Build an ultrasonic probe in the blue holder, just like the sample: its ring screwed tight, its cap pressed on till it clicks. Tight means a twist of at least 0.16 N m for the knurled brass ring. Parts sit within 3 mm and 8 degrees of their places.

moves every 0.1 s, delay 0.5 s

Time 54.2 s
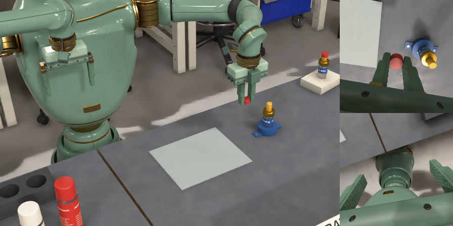C534 R424689562500600500408500461110e353641550 L553718585499600500589501546022e551675657

hold
hold
L500500500500499500500
hold
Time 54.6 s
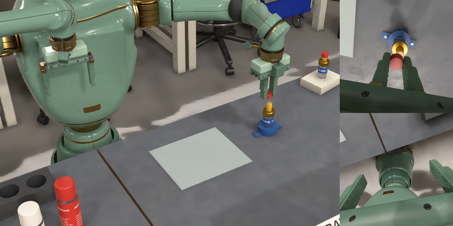C534 R424689562500600500408500461110e353641550 L566719590500600500584500554022e551676660

L499500500500500500500
hold
L499503501
L500508501
L500511501
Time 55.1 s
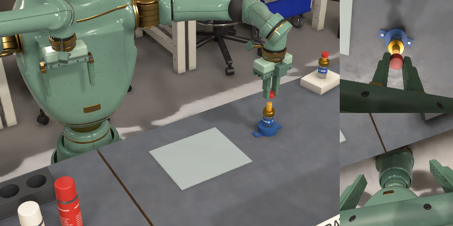C534 R424689562500600500408500461110e353641550 L567719590500600500583500555022e551676660

L500512500
L500510500
L499509500
L499507501
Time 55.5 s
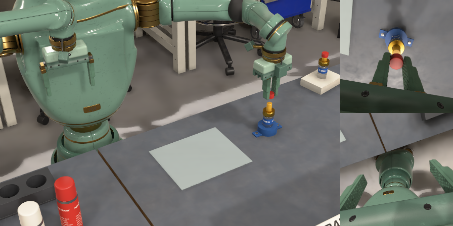C534 R424689562500600500408500461110e353641550 L567720590500600500584500555022e551677660

L500507501
L500504500
hold
L499500500
